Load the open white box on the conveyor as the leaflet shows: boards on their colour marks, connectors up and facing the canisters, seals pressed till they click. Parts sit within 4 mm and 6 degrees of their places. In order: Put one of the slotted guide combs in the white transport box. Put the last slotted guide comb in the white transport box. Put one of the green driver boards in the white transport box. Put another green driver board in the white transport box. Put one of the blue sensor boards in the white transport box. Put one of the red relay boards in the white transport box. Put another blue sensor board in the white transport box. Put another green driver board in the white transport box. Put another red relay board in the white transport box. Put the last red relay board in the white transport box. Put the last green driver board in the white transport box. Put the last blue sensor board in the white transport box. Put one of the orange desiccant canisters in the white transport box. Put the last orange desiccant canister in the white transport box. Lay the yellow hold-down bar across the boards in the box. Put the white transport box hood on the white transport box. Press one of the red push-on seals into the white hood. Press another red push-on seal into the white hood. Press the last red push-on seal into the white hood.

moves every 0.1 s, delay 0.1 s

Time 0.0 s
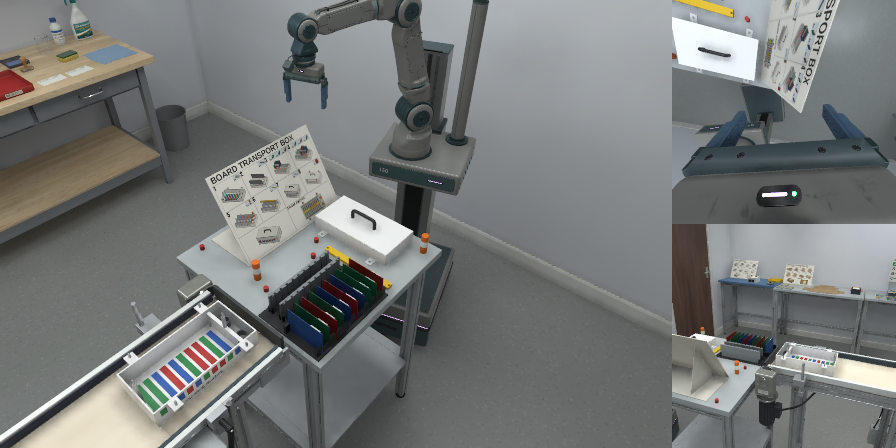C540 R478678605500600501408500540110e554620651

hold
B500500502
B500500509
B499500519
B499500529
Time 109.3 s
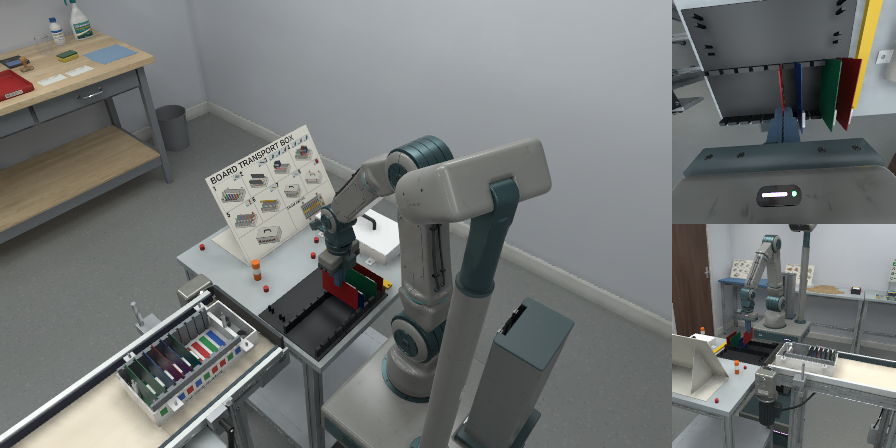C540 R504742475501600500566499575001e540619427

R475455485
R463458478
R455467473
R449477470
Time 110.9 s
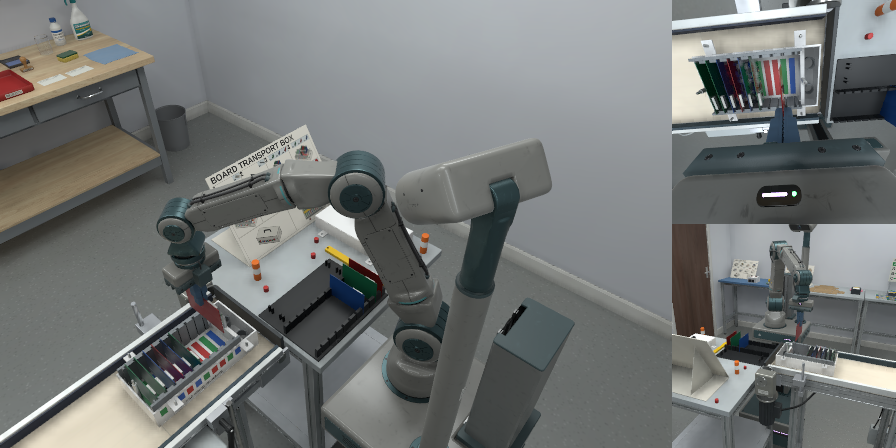C540 R425710430501600500566499575001e509627426

R487520493
R496518498
R499515500
R500509501
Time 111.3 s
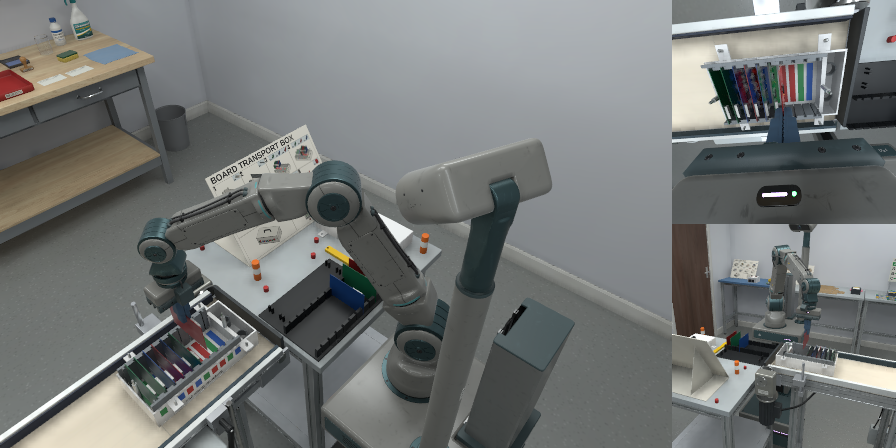C540 R418718425501600500566500575001e501631427

R501503501
hold
hold
hold
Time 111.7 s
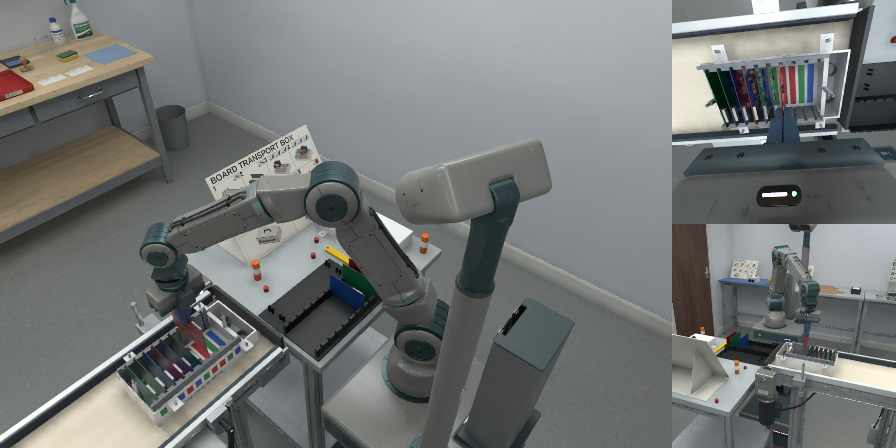C540 R418720426500600500566500575001e501632427

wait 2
R500503500
R500506500
R500507500
R500507500
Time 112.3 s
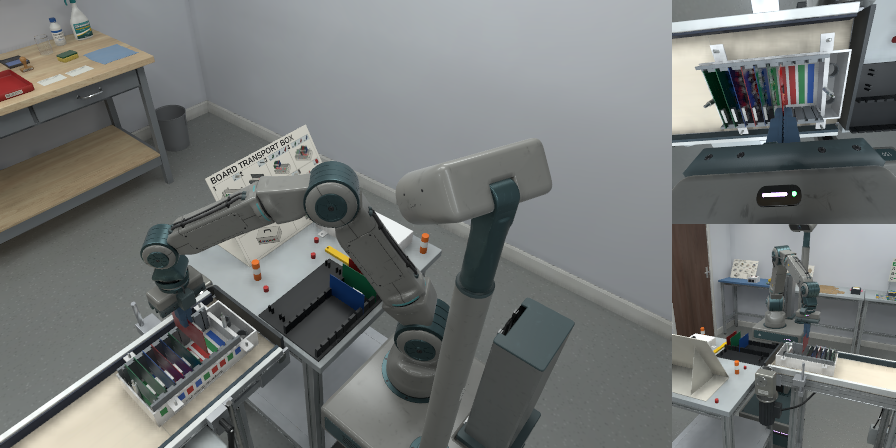C540 R418722426501600500566500575001e500632427

R500507500
R500506500
R500504500
hold
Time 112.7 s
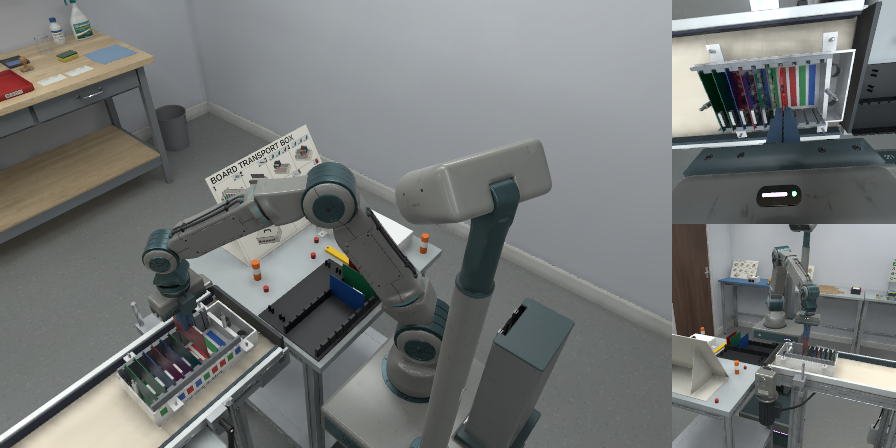C540 R418725426501600500566500575001e499633427

hold
hold
R500507500
R500516500
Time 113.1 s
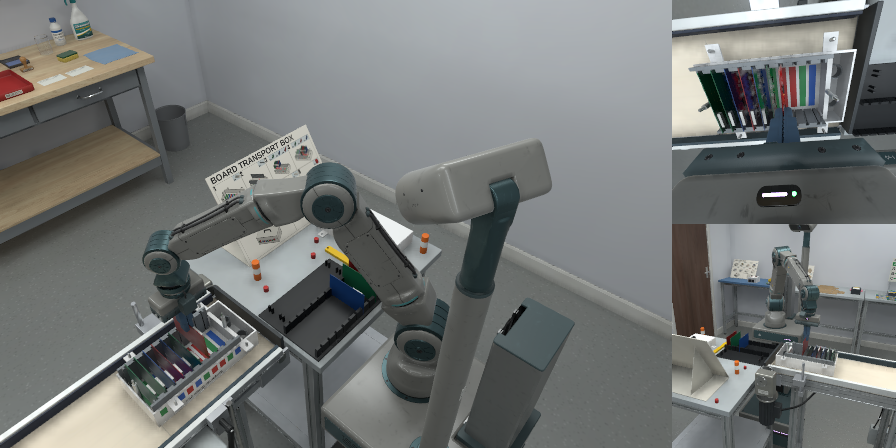C540 R418726426500600500566500575001e499633427

R500522500
R499523500
R500522500
R500520500
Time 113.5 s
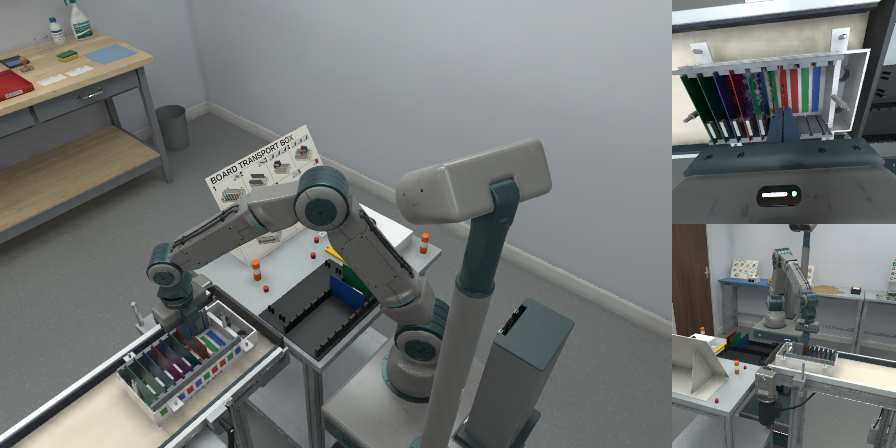C540 R418735426501600500566500575001e496635428

R500516500
R500512500
hold
R500501500500500500511
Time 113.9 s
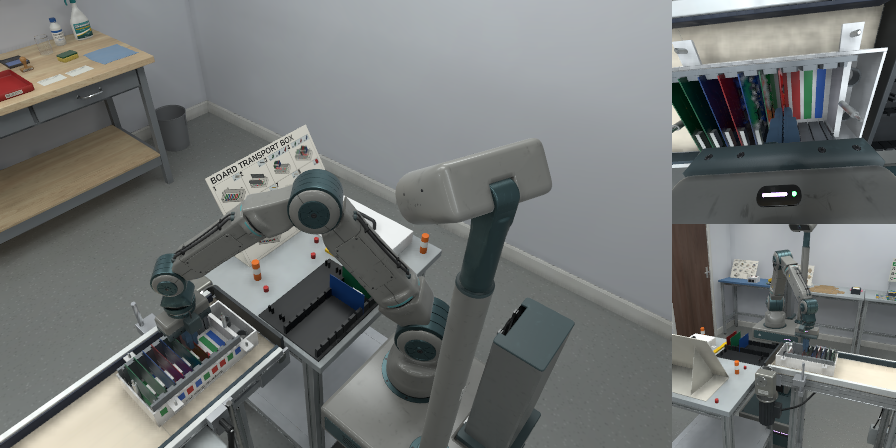C540 R418742425501600500566500575001e493637428

hold
hold
R500500501
hold
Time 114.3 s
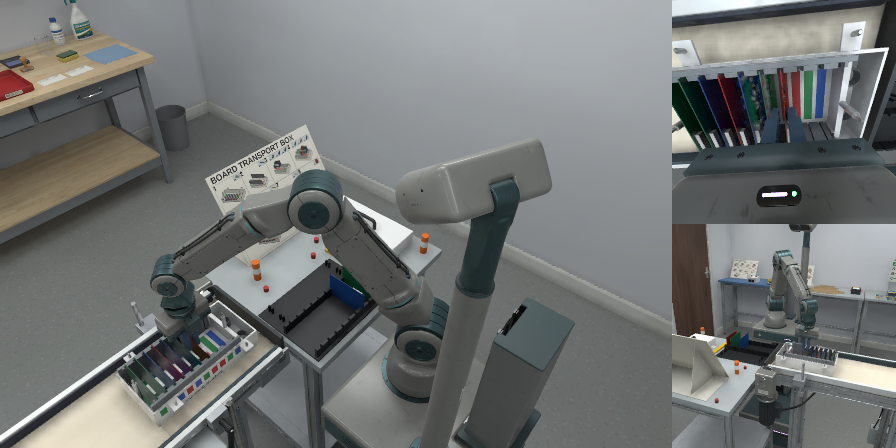C540 R417742426501600500566500575012e493637428

hold
hold
R500491500
R501482500
R502479501
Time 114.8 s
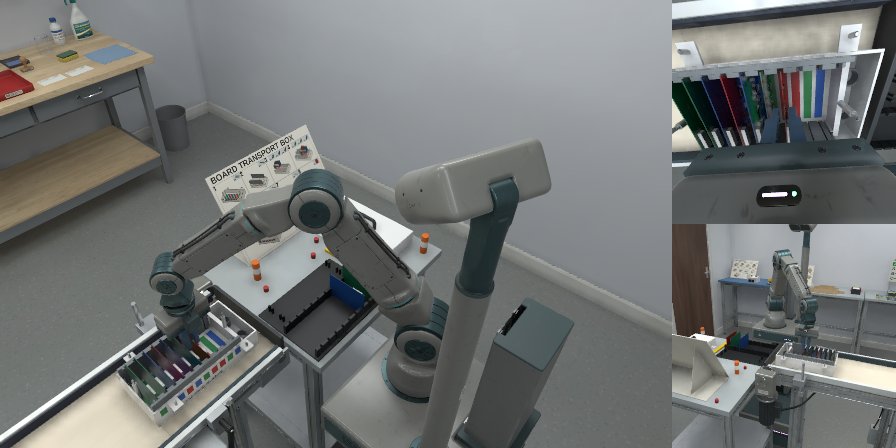C540 R418738426500600500566500575012e494636428

R506480503
R518479512
R533478522
R545484531
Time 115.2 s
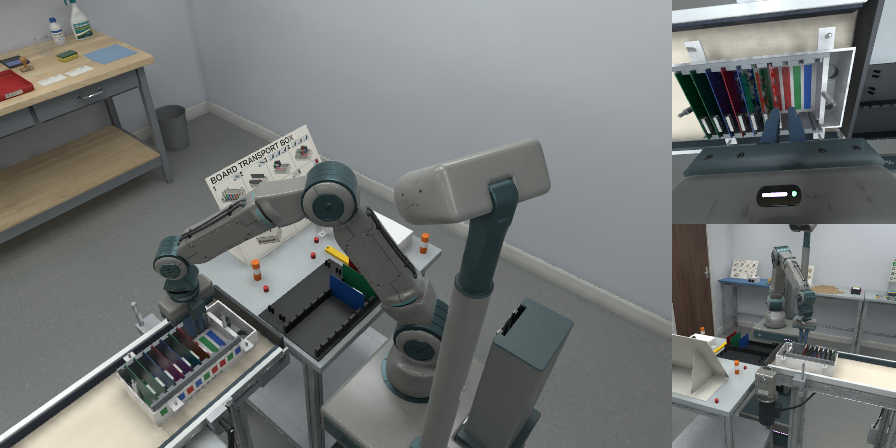C540 R425729431500600500566500575012e504630428

R551494535
R552501536
R553503537500500500503
R554504537
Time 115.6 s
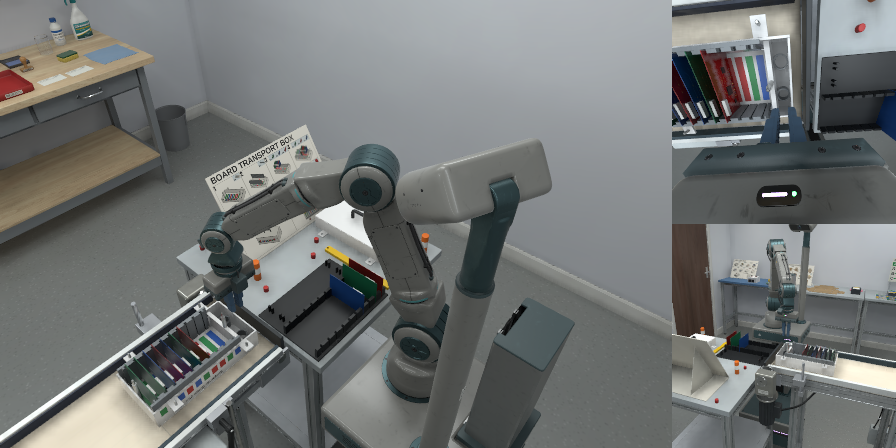C540 R445728444500600500566500575012e517624429

R554505537
R553505537
R553505536
R553505537
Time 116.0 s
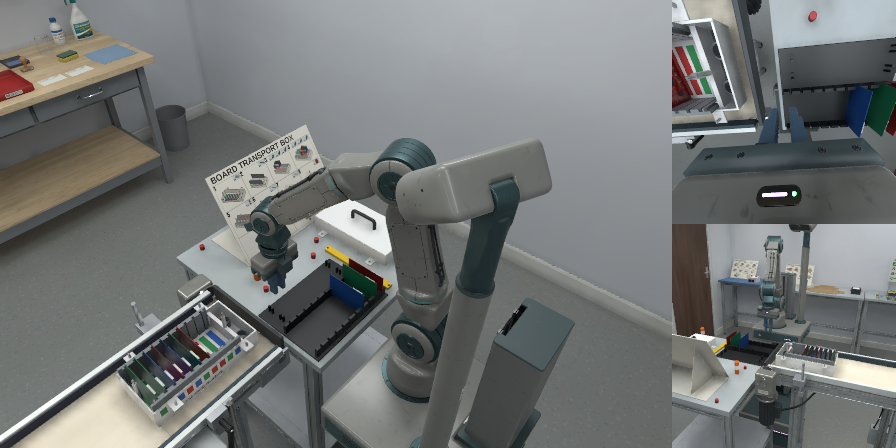C540 R469730460500600499566501575015e531620427

R553506537
R553506537
R553505537
R552505536
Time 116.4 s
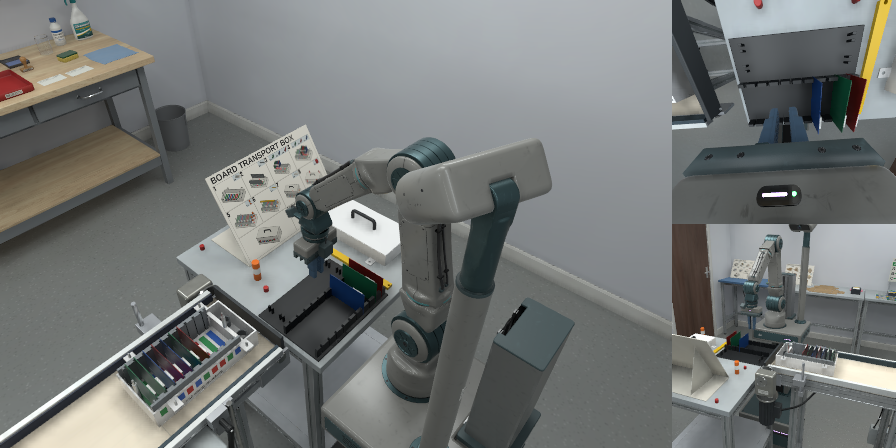C540 R492732476500600499566501575015e539619425

R550507535501500499500
R547509533
R543511530
R535515525
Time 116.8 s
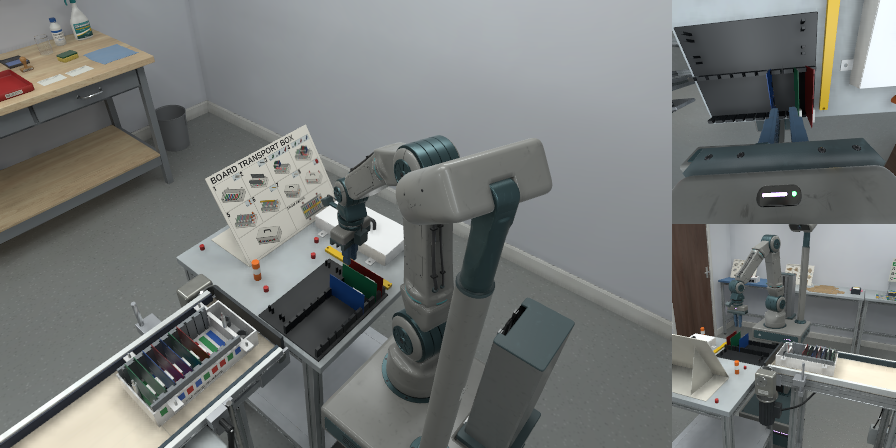C540 R514735490500600499566501575015e542619429

R526519519
R513518511
R504513503
R500507500
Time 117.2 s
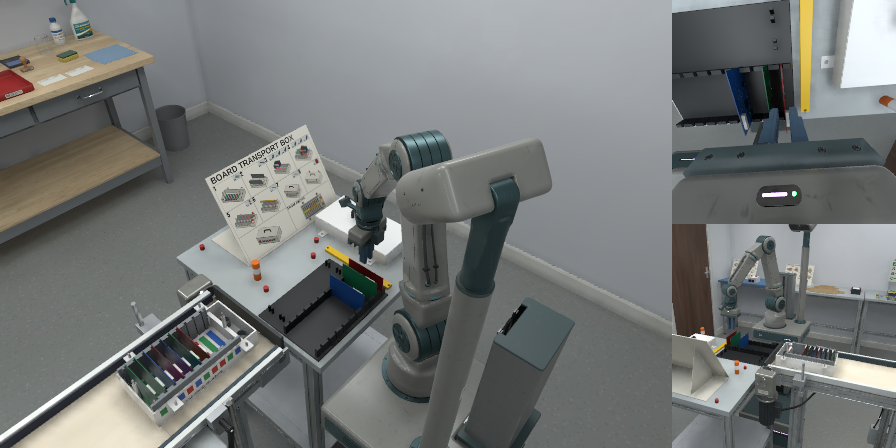C540 R523743497500600499566501575015e540621437

R500502500
hold
hold
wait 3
R499509499
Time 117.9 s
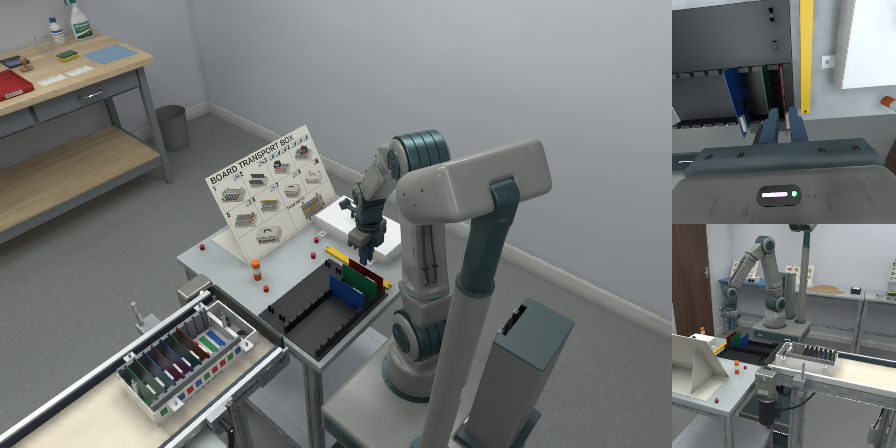C540 R523744496500600500566500575015e539621438

R499517499
R499519500500500499500
R500517500
R500515500
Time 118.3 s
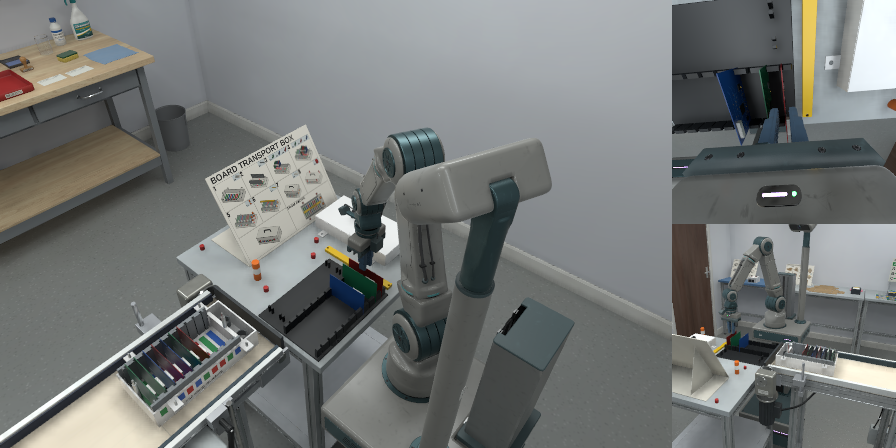C540 R523751496501600500566500575015e537623444

R500513500
R500507500
hold
hold
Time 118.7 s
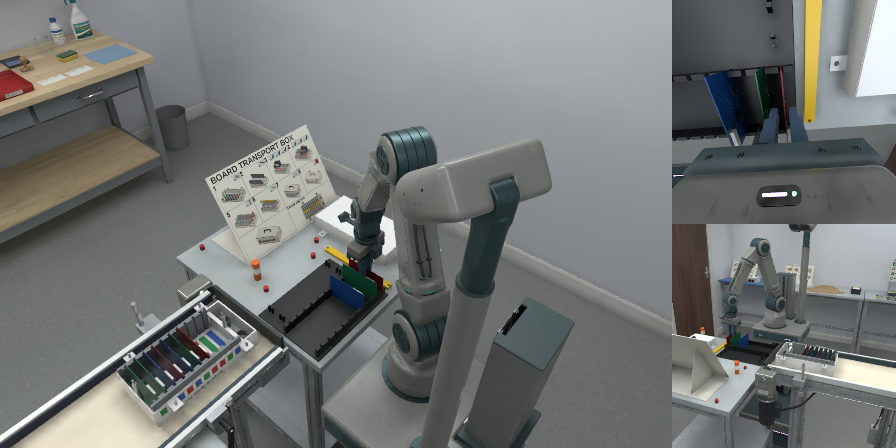C540 R523755496501600500566500575015e535624447

R501500500500501500485
hold
R500500500
hold
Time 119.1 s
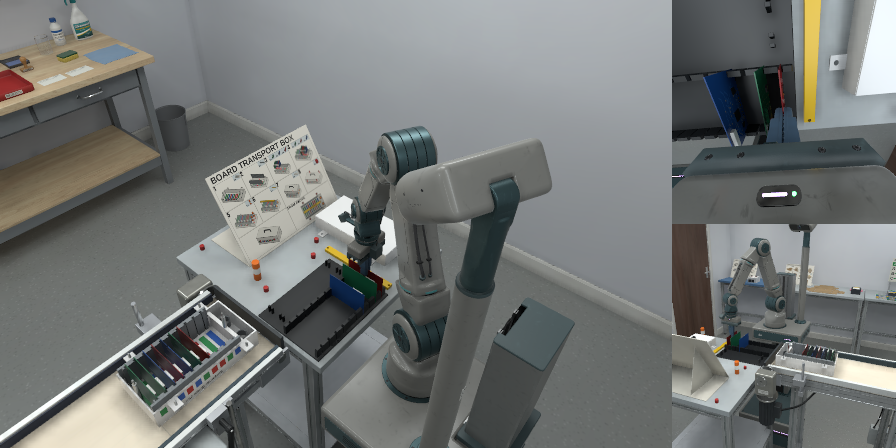C540 R523755496501600500566500575001e535624447

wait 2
R500488500
R500477500
R500474499
R500476500
